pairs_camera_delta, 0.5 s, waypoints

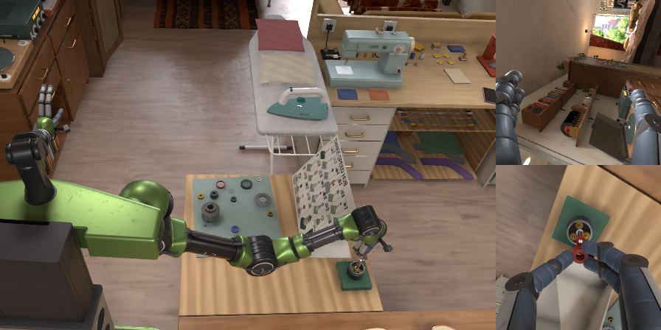R 405 300 1542, -5 70 71, -82 37 -43, 10, tips 0 -14 145, 12 12 147, -12 13 146. L -696 -230 1598, 5 -90 43, -6 43 90, 126, tips 0 75 145, 12 -74 147, -12 -74 147. Base. Camera 2203, 7 -70 -71

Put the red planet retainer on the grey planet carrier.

R: position x=-3 y=+32 z=+32 grip=-10 thumb thumb_x=+0 thumb_y=+5 thumb_z=-2 index index_x=+0 index_y=-4 index_z=-1 middle middle_x=+0 middle_y=-5 middle_z=-2 | L: position x=+0 y=+0 z=+0 rotation rx=+0.0 ry=+0.1 rz=-0.1 | base forward=+0 left=+0 turn_left=+0.0
